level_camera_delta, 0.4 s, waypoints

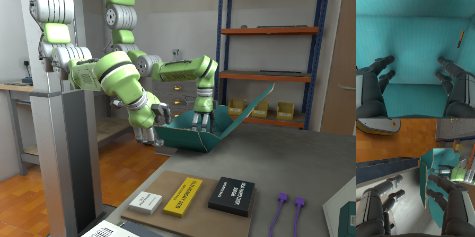R -55 228 695, 29 70 65, 28 -71 64, 51, tips 19 -34 146, 18 33 146, -18 32 146, -18 -33 147. L 102 322 940, 1 100 -1, 37 0 93, 89, tips 19 53 147, 18 -52 146, -18 -54 147, -18 54 146. Base. Camera 1189, 0 27 96, 100 -1 0

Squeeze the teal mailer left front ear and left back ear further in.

R540470510466498515499t500501500i500500501m500501500r500499500 L497512505501500502486t500500500i500506501m500498500r500497501 B500500500
